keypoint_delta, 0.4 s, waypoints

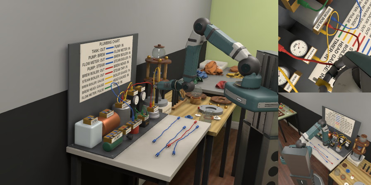R 154 537 2076, -29 19 94, -96 -6 -28, 1, tips 18 35 106, 19 57 107, 7 45 63. Base. Camera 777, 2 27 96, 100 -6 0

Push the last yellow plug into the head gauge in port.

R402502617510499502518500506t503519488i504482487m500500500 B500500500
